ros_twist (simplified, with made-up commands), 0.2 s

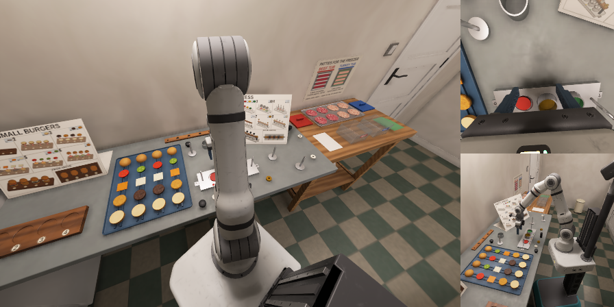R 422 -235 90, 0 0 -100, -40 -92 0, 76. Base. Head -43 47. Camera -19 96 690, 50 -47 -73, -68 -73 0

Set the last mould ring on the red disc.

twist: {linear: {x: 0.273, y: -0.045, z: 0.033}, angular: {x: 0.00, y: 0.00, z: 0.00}}
gripper: {position: 0.078}
cmd_vel: {linear: {x: 0.000, y: 0.000}, angular: {z: 0.00}}
head: {pan: 0.00, tilt: 0.00}
